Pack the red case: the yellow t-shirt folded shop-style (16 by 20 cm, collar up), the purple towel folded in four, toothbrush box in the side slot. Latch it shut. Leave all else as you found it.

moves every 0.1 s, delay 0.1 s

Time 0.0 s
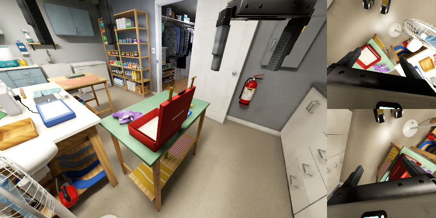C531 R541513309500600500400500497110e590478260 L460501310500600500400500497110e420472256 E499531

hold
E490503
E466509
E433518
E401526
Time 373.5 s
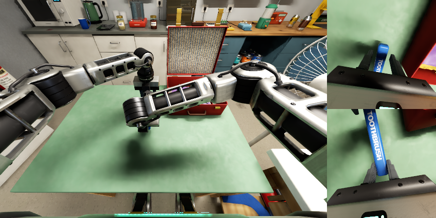C549 R482605319500591542600500501029e552540306 L480599354501600501600499500048e426542304 E500549

R500492500 L477476499510501494500
R501490499 L469478498512501492500
R503486500 L466480495512501492500
R507480502 L466482490511502492500
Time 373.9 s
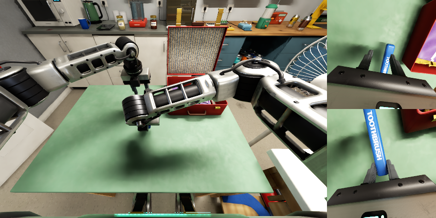C549 R483602319500591542600500501029e553538307 L469588354511598517599489498048e406540296 E500549

R514475504 L468484485510502492500
R522471507 L471486481510502493500
R528470508 L476488481510502494500
R530475509 L485493484508502495500
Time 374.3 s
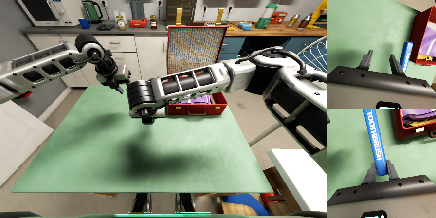C549 R488592320499591543600500501029e560533307 L457582348521593531598480493048e391540284 E500549

R530482510499500500500 L493496488505502496500
R532488512 L497498491504501498500
R534489513499500500500e536489490 L499498492504501498500
R536491513499500500500 L499499493503501498500
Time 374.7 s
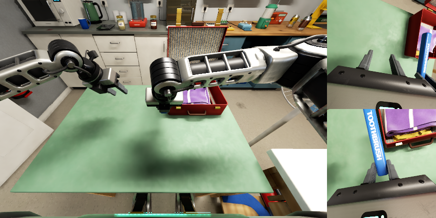C549 R504582325499591541600500502029e578527303 L453579341528587540596475488048e382540273 E500549

R537492513498501500500 L499499494503501498500
R536493514 L499499497503500499500
R536495514499500499500 L500499499503500499500
R535496514498500499500
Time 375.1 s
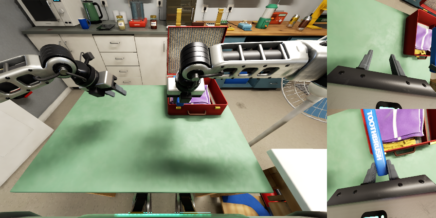C549 R520579331499592539600501501029e593526297 L452579339530585544595473486048e380540269 E500549

R535496515497500500500
R535496515497500500500
R535496515497500500500
R535497516498500500500
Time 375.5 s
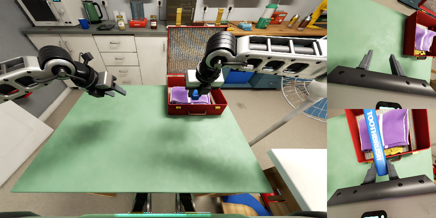C549 R536577338499594535600500501029e603526289 L452579339531584545595473486048e380540269 E500549

R535498516498500500500
R535498515497501499500
R534499515497501499500e511497489
R533501515496500500500
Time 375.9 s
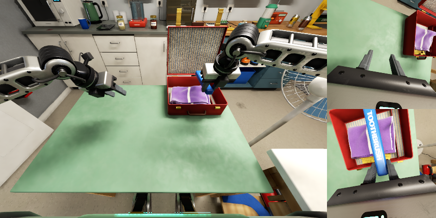C549 R551576345500595531600500501029e609526284 L452579339531584545595473486048e380540269 E500549

R533503515494501500500
R531506514494502500500
R527507512494501500500
R521506509495501500500
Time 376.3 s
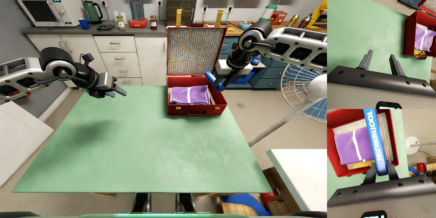C549 R565579351500597522600501499029e611527283 L452580339530584545595473486048e380540269 E500549

R515505506497501499500
R508503503
hold
R500499500500500500500
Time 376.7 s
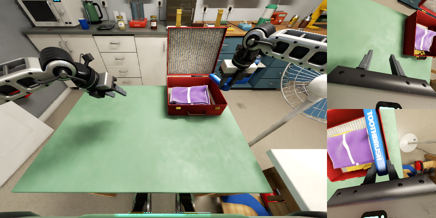C549 R571581353500598518600500499029e610528283 L452580339530584545595473486048e380540269 E500549

hold
hold
R500502501499500500500
R500504501498500500500
R500505501498500500500
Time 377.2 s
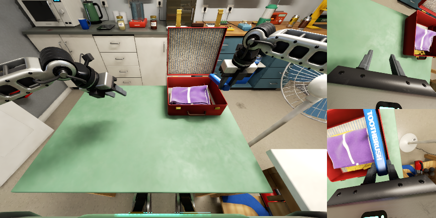C549 R571581354500599517600500499029e610528284 L452580339530584545595473486048e380540269 E500549

R500505501498500501500
R500506500498500501500
R500506500498500500500
R500506501498500500500
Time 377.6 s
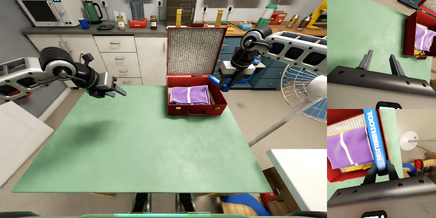C549 R571584354500599513600501499029e608529285 L452580339530584545595473486048e380540269 E500549

R500505501498500500500
R500505500498500500500
R500505500498500500500
R500506500498500500500
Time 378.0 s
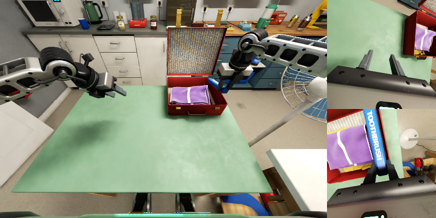C549 R571586354499599510600501499029e607530286 L452580339530584545595473486048e380540269 E500549

R500506500498500500500
R500506500498500500500
R501505500498501500500
R500505500
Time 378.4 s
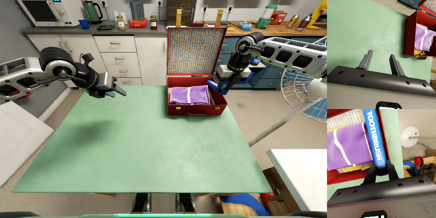C549 R571589354499600507600501498029e606531287 L452580339530584545595473486048e380540269 E500549

R499505500499500499500
R500506500
R500506500500500499500
R500505500500501499500
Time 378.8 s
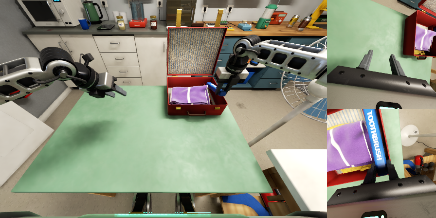C549 R571591354501600505600500498029e605532288 L452580339530584545595473486048e380540269 E500549

R499505500500501499500
R499505500
R499506500501500499500
R500505500
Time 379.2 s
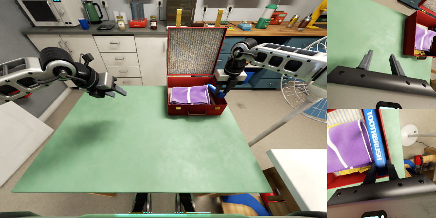C549 R571593354502600505600498497029e605533288 L452580339530584545595473486048e380540269 E500549

R500505500501501499500
R499505500502501499500
R499505500502500499500
R500505500502500499500
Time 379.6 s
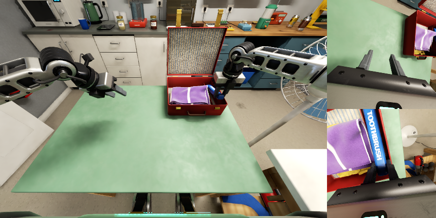C549 R570596354503600507600497496029e605533288 L452580339530584545595473486048e380540269 E500549

R500506500
R500506500502500500500
R500505500503501499500
R500505500
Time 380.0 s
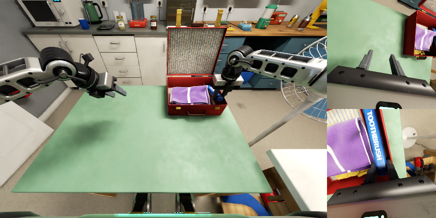C549 R570598354504599510600496496029e605534288 L452580339530584545595473486048e380540269 E500549

R499504500501500500500
R499502500501500500500
hold
hold
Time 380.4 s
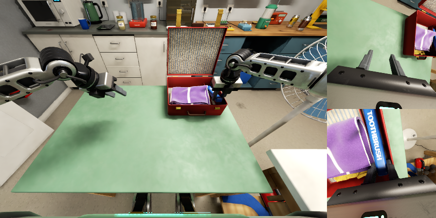C549 R570600354505599512600495495029e606535287 L452580339530584545595473486048e380540269 E500549

R500499500500500500510
R500499500500500500505
hold
hold
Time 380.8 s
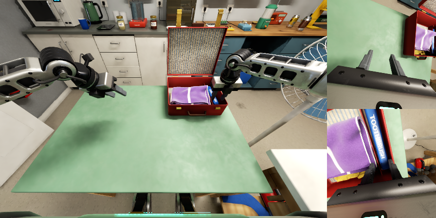C549 R570600354505599512600495495035e606535287 L452580339531584545595473486048e380540269 E500549

hold
hold
R499495501501499500492
R498490502502499500500
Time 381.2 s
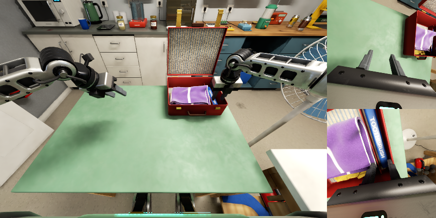C549 R570600354505599512600495495026e606535287 L452580339530584545595473486048e380540269 E500549

R497486503503500501492
R495486505503499501500
R493491509506498501492
R490496514508498501500
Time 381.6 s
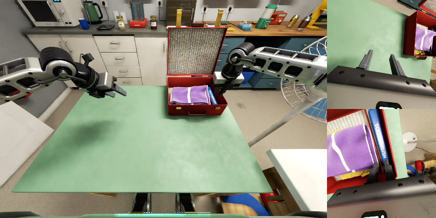C549 R568594356504598517600497497010e606533287 L452580339530584545595473486048e380540269 E500549

R489499518509498501497
R487500522510498502500e494498506
R489500524511498502500e494500505 Le500504500
R491500523510498501500
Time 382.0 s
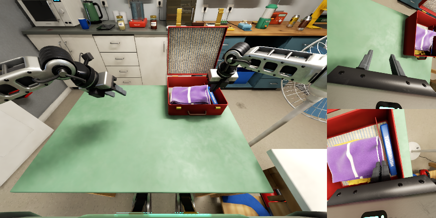C549 R563592366501594533600499500004e604532289 L452579339531584545595473486048e380540269 E500549

R493505521508499501500
R495510520507500500500
R497513519506500500500
R498515517505500500500
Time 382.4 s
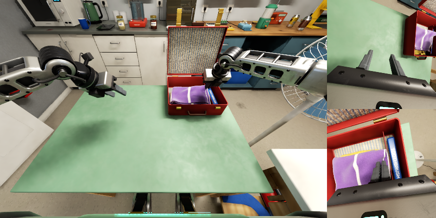C549 R560596374500591542600500500004e601535291 L452579339530584545595473486048e380541269 E500549

R499516516504500500500
R500516516503500500500
R500511519503500500500
R500506521504500500500
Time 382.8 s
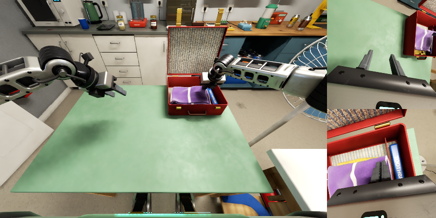C549 R560603383500588548600500501004e595540295 L452579339530584545595473486048e380541269 E500549

R500498515504500500500
R499490506505500500500
R498481500506500500500
R497476497506500500500
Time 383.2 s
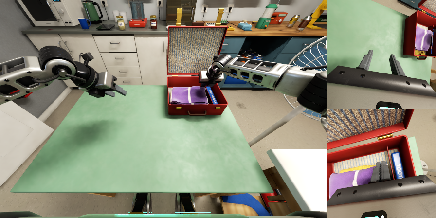C549 R560600387500585553600500501004e594540296 L452579339530584545595473486048e380541269 E500549

R496476497508500500500
R495479496510500500500
R494480493511500500500
R493480492511500500500
